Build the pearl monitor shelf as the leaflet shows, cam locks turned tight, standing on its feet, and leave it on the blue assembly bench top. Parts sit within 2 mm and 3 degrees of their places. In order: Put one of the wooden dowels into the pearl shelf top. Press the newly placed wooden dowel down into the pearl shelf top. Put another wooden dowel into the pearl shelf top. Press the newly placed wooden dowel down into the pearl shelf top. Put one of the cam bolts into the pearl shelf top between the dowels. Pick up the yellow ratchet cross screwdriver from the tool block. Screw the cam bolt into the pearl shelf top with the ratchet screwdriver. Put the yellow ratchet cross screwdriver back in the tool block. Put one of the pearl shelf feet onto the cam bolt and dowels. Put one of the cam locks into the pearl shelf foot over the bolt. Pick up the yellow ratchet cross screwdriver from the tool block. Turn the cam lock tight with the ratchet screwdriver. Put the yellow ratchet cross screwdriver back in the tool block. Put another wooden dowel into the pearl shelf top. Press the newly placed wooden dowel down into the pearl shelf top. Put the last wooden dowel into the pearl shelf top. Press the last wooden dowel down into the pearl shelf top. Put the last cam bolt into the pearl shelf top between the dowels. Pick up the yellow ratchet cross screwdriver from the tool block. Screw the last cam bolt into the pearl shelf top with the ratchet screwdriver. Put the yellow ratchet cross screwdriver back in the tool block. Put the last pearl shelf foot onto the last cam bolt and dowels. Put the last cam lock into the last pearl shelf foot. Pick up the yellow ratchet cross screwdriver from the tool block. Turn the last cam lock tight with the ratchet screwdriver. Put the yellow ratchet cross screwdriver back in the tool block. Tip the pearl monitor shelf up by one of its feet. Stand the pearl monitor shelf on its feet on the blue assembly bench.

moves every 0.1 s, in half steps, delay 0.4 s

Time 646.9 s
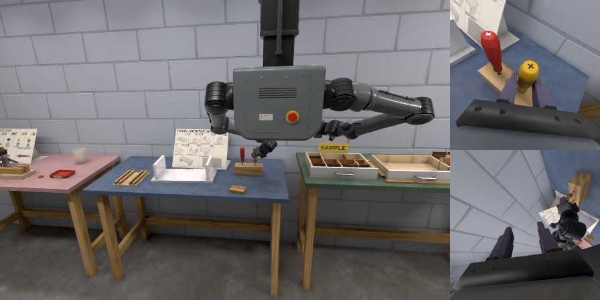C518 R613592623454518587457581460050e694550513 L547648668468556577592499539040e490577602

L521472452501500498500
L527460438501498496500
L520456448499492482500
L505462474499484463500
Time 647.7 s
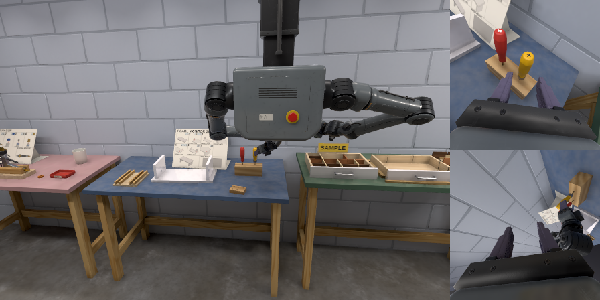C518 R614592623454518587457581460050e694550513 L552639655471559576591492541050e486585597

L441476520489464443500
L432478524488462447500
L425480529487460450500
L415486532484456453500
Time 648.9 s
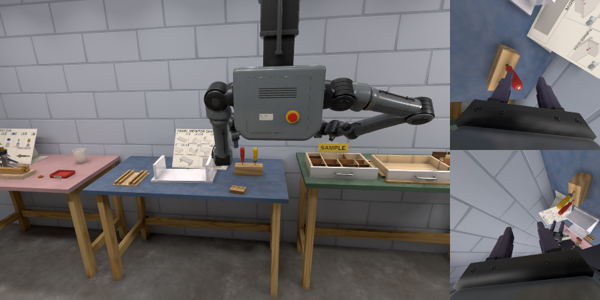C518 R613592623454518587457581460050e694550513 L511627668507589545479457588050e496609564

L420532526472436490500
L433536520472436496500
L448536514473438502500
L465532508476444505500
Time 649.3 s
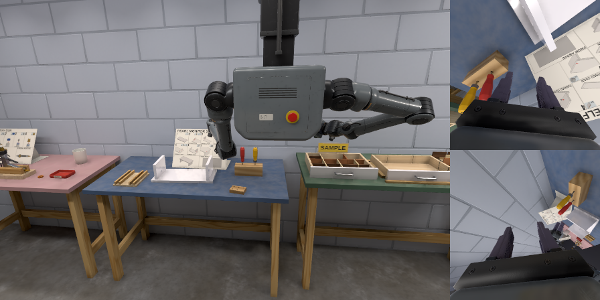C518 R613592623454518587457581460050e694550513 L489633675510595528435485574050e497603575

L480528504483456505500
L488520502489470505500
L494512500493482504500
hold
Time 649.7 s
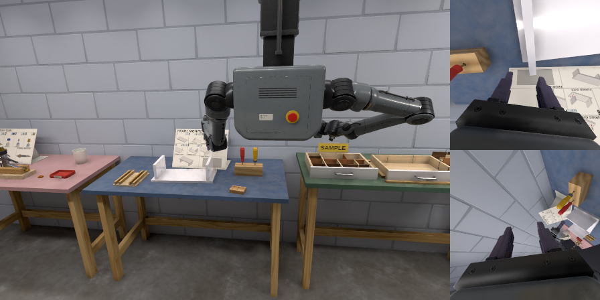C518 R613592623454518587457581460050e694550513 L474641679505599510407501536050e485596586

L500500500500498500500
hold
hold
L501520502
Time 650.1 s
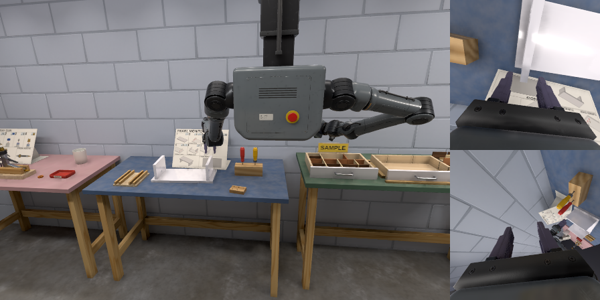C518 R613592623454518587457581460050e694550513 L470646680500600500401500512050e482591590

L501542502
L500562500
L500572500
L500570500
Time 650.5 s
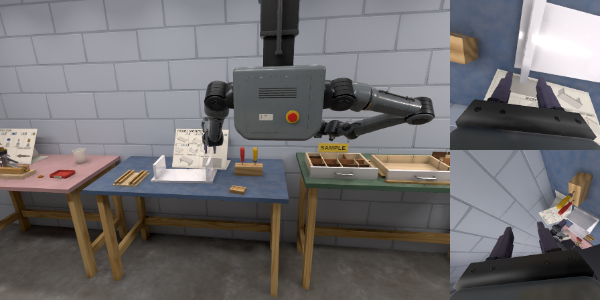C518 R613592623454518587457581460050e694550513 L470646680500600500401500511050e482591590

L502560501500502500500
L502544501
L501526502
L498512501
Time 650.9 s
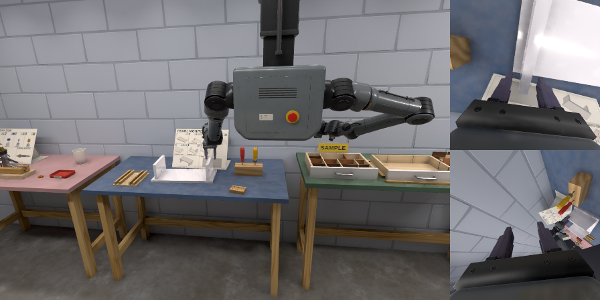C518 R613592623454518587457581460050e694550513 L470658680500600500401500511050e481590591

L498504501
hold
L500500500500500500460
L500500500500500500460
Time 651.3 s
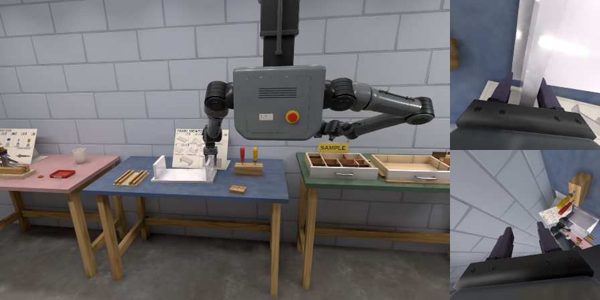C518 R613592623454518587457581460050e694550513 L471669680500600500401500512050e480587594

L500500500500500500460
hold
L500500500500500500462
hold
hold
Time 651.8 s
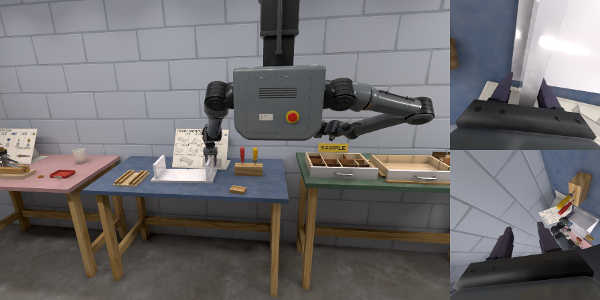C518 R613592623454518587457581460050e694550513 L471669680500600500401500512050e480586595

hold
L501486496510500499500
L502472491520500498500
L501458489530498497500
L498452488536498495500
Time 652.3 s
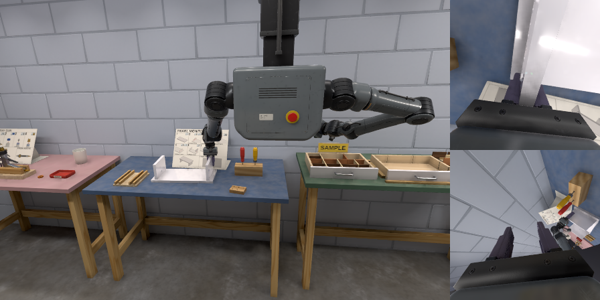C518 R613592623454518587457581460050e694550513 L470669680500600500401500512022e480586595

L498450486538498495500
L497450484541500496500
L499452482541500496500
L498454480540500494500
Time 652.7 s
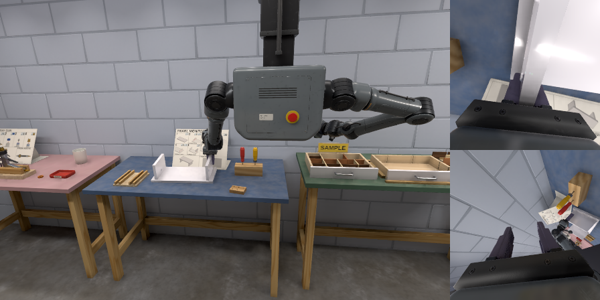C518 R613592623454518587457581460050e694550513 L471664678501599512401500512022e482597583

L497458476540500494500
L498460471539502497500
L497462468539502497500
L496466466541502496500
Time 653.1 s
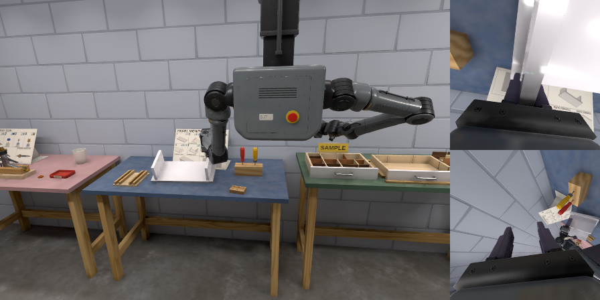C518 R613592623454518587457581460050e694550513 L470654673504593537401500511022e488608565

L495472462538502495500e547504446
L496476457538502495500e521506437
L494480452539502497500e498508423
L493484450536502495500e480508412
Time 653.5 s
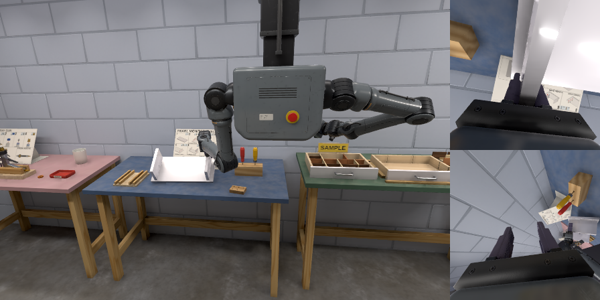C518 R613592623454518587457581460050e694550513 L469646666506579561401500511022e500613551

L493490450536502495500e470504407
L493494448534502496500e467498405
L492500446534502496500e466494408
L493506448532502497500e475490424
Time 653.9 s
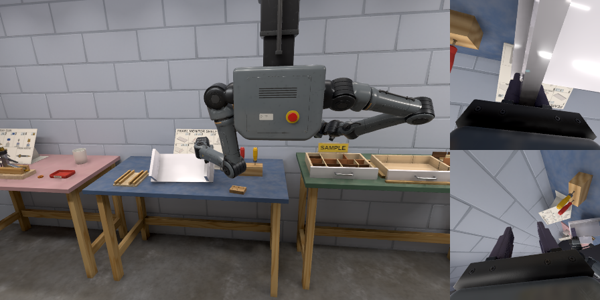C518 R613592623454518587457581460050e694550513 L468640656508559580401500510022e506614536

L494510454529504498500e489490449
L494514460524504497500e494492466
L494518464520502498500e484494467
L494520466518502497500e471492467
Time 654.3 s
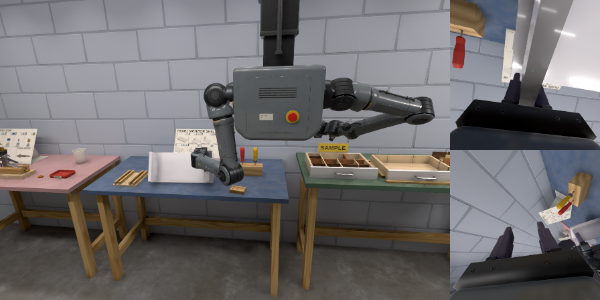C518 R613592623454518587457581460050e694550513 L467637644509534594400500510022e501613516

L494520466518502497500
L497522468516504497500
L496520472514504498500
L497520476510502499534
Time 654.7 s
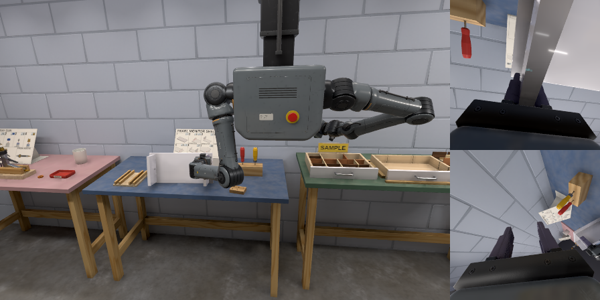C518 R613592623454518587457581460050e694550513 L466637635510512599401500510022e500611506

L498516486504502499500
hold
L499512502
hold
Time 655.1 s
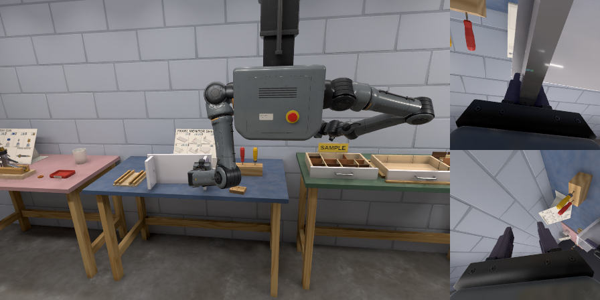C518 R613592623454518587457581460050e694550513 L465638627510494599401500510022e498610502

hold
hold
hold
hold
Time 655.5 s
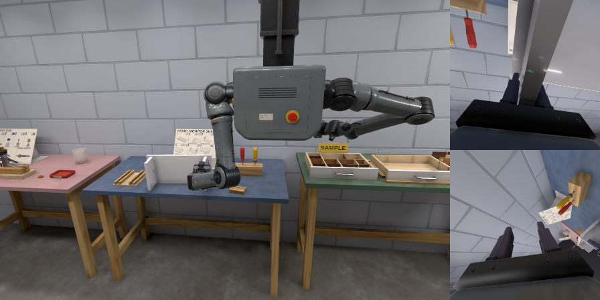C518 R613592623454518587457581460050e694550513 L464640625510491599400500510033e497610501

hold
Le489500493
Le474496483
Le464492477
Le460490477
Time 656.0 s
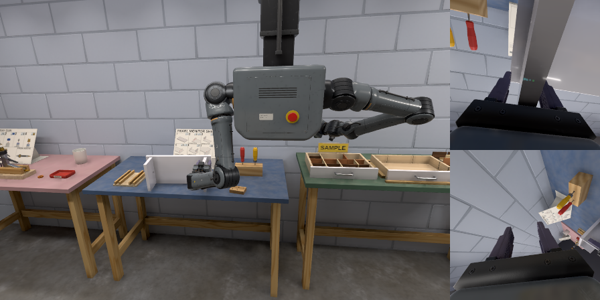C518 R613592623454518587457581460050e694550513 L464640625511492599401500511056e496610501

L500500494e461488474
L499502475e472484469
L496504453e489480464
L491506429500502500500e501474454
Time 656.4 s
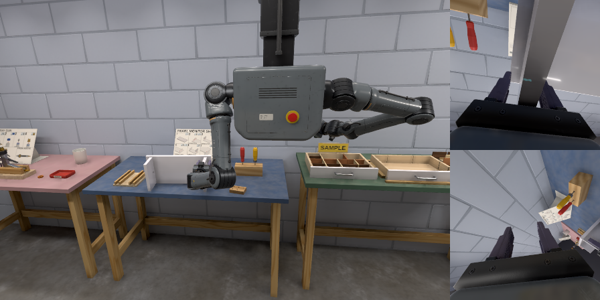C518 R613592623454518587457581460050e694550513 L464641625511492599401500511056e491609498

L490494419e507468446
L491462429
L494430454500500500500
L496406487498500499500
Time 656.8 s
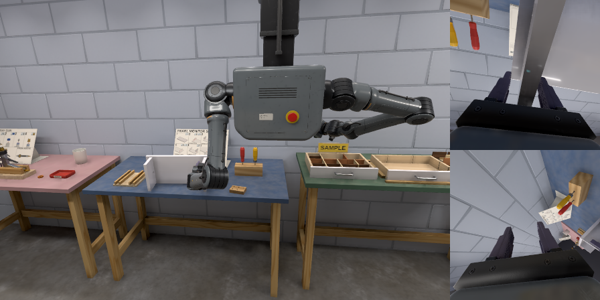C518 R613592623454518587457581460050e694550513 L464641620511493599401500511056e486605491

L494412523490498495500
L482450566473494487500
L470486597459488481500
L461502606451480477500
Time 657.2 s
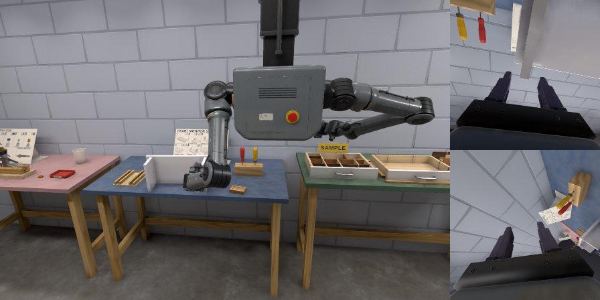C518 R613592623454518587457581460050e694550513 L462633605512493599401500512056e488597479

L454508597451474475500
L451510586451468475500
L447510572451462475500
L444508558453458476500
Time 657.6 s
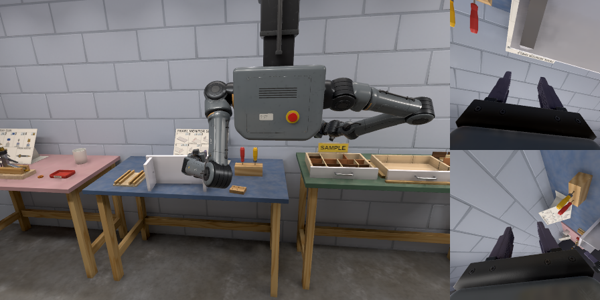C518 R613592623454518587457581460050e694550513 L458621618507511599401511506056e487600482

L444506542458454479500
L446504529461450480500e497518616
L451506517463448482500e494508604
L456504505466446483500
